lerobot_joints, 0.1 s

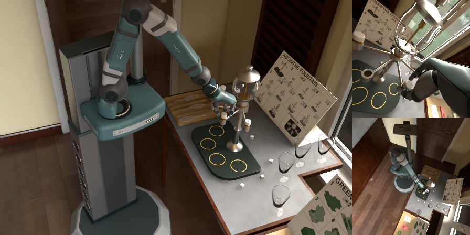R joints -58 10 135 -3 1, 282 385 299, -1 1 -100, 54 84 0, 17, tips 15 24 124, 15 69 125, 7 44 64. Torso joints 706. Base. Camera 1185 -515 1415, -60 43 -67, 56 83 4
{"j1.pos": -57.9, "j2.pos": 10.3, "j3.pos": 135.1, "j4.pos": -2.6, "j5.pos": 0.9, "grip.pos": 18, "thumb_x.pos": 15.5, "thumb_y.pos": 24.3, "thumb_z.pos": 124.2, "index_x.pos": 15.3, "index_y.pos": 69.5, "index_z.pos": 125.0, "middle_x.pos": 6.9, "middle_y.pos": 43.8, "middle_z.pos": 64.5, "t1.pos": 706.2, "forward.pos": 0.0, "left.pos": 0.0, "turn_left.pos": 0.0}

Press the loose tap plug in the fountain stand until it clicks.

{"j1.pos": -58.0, "j2.pos": 10.3, "j3.pos": 135.1, "j4.pos": -2.6, "j5.pos": 0.9, "grip.pos": 22, "thumb_x.pos": 15.9, "thumb_y.pos": 20.8, "thumb_z.pos": 124.2, "index_x.pos": 15.1, "index_y.pos": 71.2, "index_z.pos": 125.1, "middle_x.pos": 5.9, "middle_y.pos": 42.8, "middle_z.pos": 71.5, "t1.pos": 706.1, "forward.pos": 0.0, "left.pos": 0.0, "turn_left.pos": 0.0}
